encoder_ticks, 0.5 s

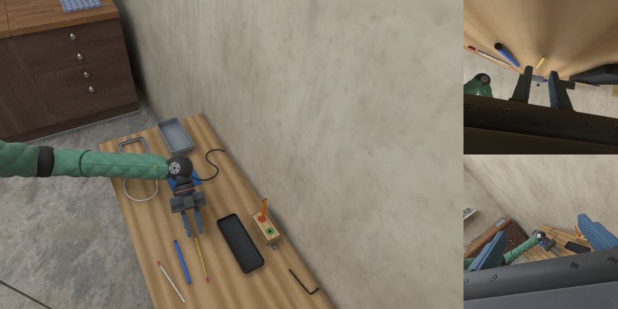R joints 15 36 36 140 -80 77 8, 509 -368 553, 61 79 -7, 75 -60 -28, 110. L joints 25 31 -38 101 -92 73 -63, 679 43 35, -13 -81 -57, 99 -16 0, 26. Torso joints 757. Camera 520 -444 956, 34 58 -74, 88 -46 3
2216,2453,2459,3646,1141,2926,2137,110,2333,2405,1618,3198,1005,2877,1328,26,757

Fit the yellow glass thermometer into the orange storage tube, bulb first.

2216,2453,2459,3646,1141,2926,2137,110,2334,2402,1615,3190,1006,2878,1319,17,757
